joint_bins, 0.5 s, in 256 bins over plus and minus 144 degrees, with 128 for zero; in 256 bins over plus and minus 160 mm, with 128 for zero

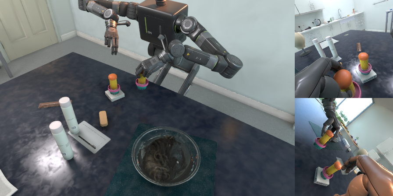R joints 114 58 -99 144 46 -47 51, 405 -67 203, 38 17 -91, 53 76 37, 62, tips 15 8 124, 24 85 125, 6 86 125, -10 40 66, -21 39 60. L joints 45 67 -26 131 73 -59 42, 442 184 173, 5 -43 -90, -94 29 -19, 31, tips 15 -22 124, 24 -67 125, 6 -68 125, -9 -41 58, -21 -41 52. Torso joints 186. Base. Camera 1103 758 765, -59 -48 -65, -64 77 1

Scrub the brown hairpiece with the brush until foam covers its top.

128 128 128 128 128 128 128 166 128 128 128 128 128 128 128 128 128 128 128 128 128 128 128 132 128 130 118 123 124 133 43 128 128 128 128 128 128 128 128 128 127 127 127 128 128 128 128 128 128 128
